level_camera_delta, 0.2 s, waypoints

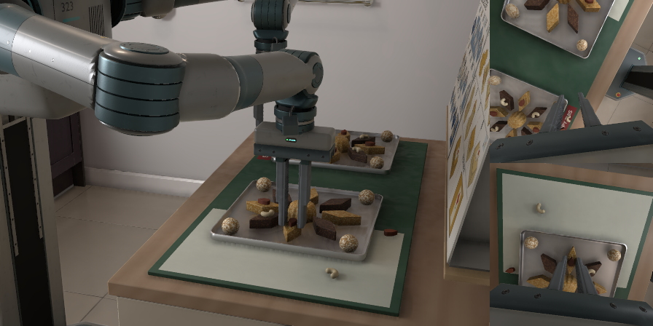R 85 476 1035, 1 100 0, -95 0 31, 22. L 55 423 1377, 0 100 0, -97 0 -26, 34. Base. Camera 518, 0 34 94, 100 0 0

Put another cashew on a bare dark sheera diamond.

R501485498500499500500 B500500500
